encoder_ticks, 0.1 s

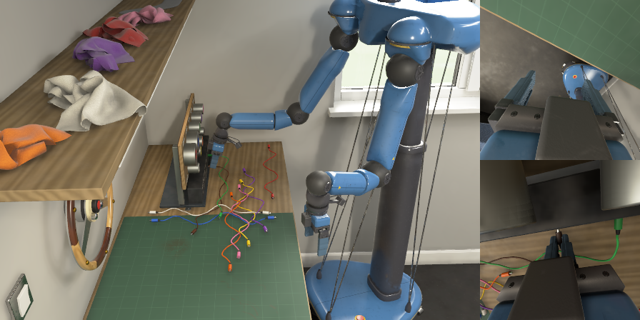R joints 15 23 70 0 -77 1, 617 -356 907, 26 -7 -96, -26 -96 0, 11. L joints 25 9 105 0 -114 -25, 439 386 981, 0 0 -100, 0 -100 0, 94. Torso joints 801. Base. Camera 969 1510 1958, -22 -85 -48, -96 26 -3
2214,2309,2839,2047,1177,2056,11,2337,2148,3240,2048,756,1759,94,801,0,0,2048

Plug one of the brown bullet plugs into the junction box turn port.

2215,2326,2811,2047,1188,2055,0,2336,2149,3239,2048,756,1759,94,801,0,0,2048
